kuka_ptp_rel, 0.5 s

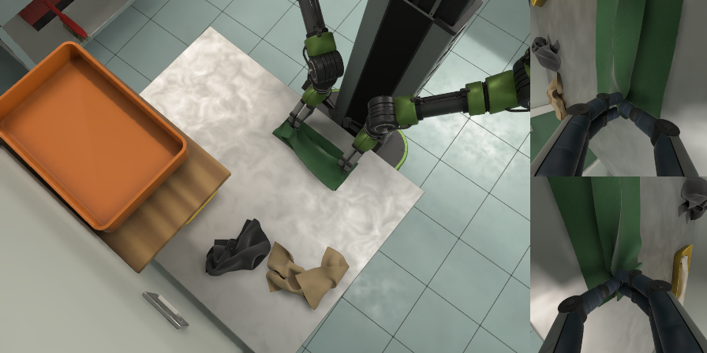R joints -59 -27 95 -1 -67 63, 260 -85 853, 66 -4 -75, 75 -5 66, 0, tips 0 -7 143, 12 4 146, -12 5 146. L joints -48 -30 96 -1 -65 45, 270 107 853, 66 -4 -75, -75 4 -66, 0, tips 0 9 145, 12 -3 146, -12 -4 146. Torso joints 842. Base. Camera 729 210 2141, -21 -19 -96, -66 75 0

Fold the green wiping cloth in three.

R: PTP_REL {A1 -0.91, A2 -0.24, A3 -0.14, A4 -0.46, A5 0.62, A6 0.65}
L: PTP_REL {A1 -1.22, A2 -0.12, A3 -0.18, A4 -0.58, A5 0.40, A6 1.51}
